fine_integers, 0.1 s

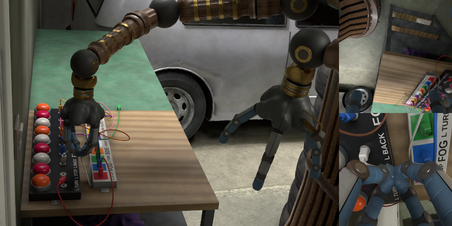R 793 -77 87, 1 6 -100, -58 82 4, 1, tips 0 -14 177, 10 -3 175, 0 7 174, -10 -3 175. L 396 368 322, 5 -20 -98, 53 83 -15, 195, tips 0 110 179, 110 0 179, 0 -110 179, -110 0 179. Base. Camera 891 1336 885, -23 -88 -42, -97 21 10
79335,-7656,8670,-9406,29649,809,102,0,-1382,17728,965,-344,17514,13,679,17396,-981,-297,17505,39573,36751,32182,8296,29125,-2792,19540,0,10977,17882,10985,0,17878,0,-10984,17878,-10984,2,17878,0,0,0

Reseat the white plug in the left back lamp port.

78181,-7062,9550,-9301,29756,698,1942,0,-2576,17689,2410,-25,17653,24,2415,17626,-2457,26,17637,39491,36768,32190,8298,29115,-2779,19540,0,10978,17881,10986,0,17878,0,-10986,17877,-10985,2,17878,5,-5,0
